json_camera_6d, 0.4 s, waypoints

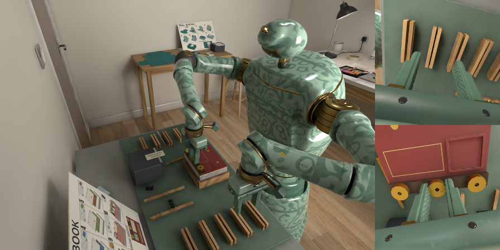R 25 131 910, 1 84 54, 49 47 -73, 24. L 172 235 678, 2 84 54, -91 24 -33, 50. Base. Camera 699, -2 -84 -54
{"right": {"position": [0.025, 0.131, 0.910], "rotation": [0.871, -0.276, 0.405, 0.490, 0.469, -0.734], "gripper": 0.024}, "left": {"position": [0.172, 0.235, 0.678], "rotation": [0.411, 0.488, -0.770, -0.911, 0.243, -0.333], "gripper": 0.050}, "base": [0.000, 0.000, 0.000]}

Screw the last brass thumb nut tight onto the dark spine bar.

{"right": {"position": [0.029, 0.131, 0.911], "rotation": [0.895, 0.229, -0.382, -0.445, 0.492, -0.748], "gripper": 0.000}, "left": {"position": [0.172, 0.234, 0.678], "rotation": [0.411, 0.489, -0.769, -0.911, 0.242, -0.334], "gripper": 0.050}, "base": [0.000, 0.000, 0.000]}
